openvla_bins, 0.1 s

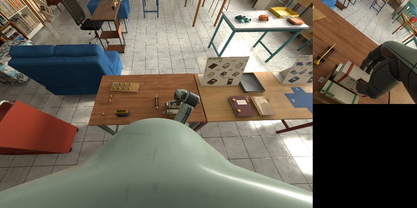R 165 -20 827, -1 49 87, -2 -87 49, 30, tips 19 31 148, 30 80 150, 8 81 150, -13 52 67. Base. Camera 931, 0 -49 -87

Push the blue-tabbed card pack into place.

125 130 131 128 118 132 33 128 128 128 128 128 128 128 128 128 128 128 128 128 128 128
